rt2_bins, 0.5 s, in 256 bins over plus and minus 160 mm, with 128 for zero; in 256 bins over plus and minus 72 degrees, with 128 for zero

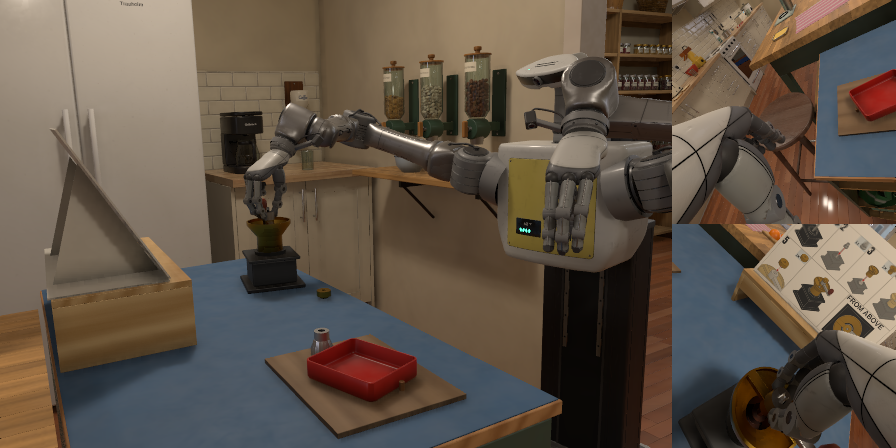R 594 -445 173, -1 -1 -100, 100 1 -1, 18, tips 16 34 134, 26 69 135, 7 66 135, -11 44 66. L 559 271 212, 0 0 -100, -94 -35 0, 104, tips 9 10 133, 25 -112 135, 6 -113 135, -11 -113 131. Base. Camera 1326 688 390, -63 -76 -18, -77 64 -4

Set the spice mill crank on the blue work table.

0 128 128 131 128 128 128 248 128 132 126 127 126 127 128 126 128 128 129 124 128 128 128 128 128 128 0 128 128 128 128 128 128 128 128 128 128 128 128 128 128 128
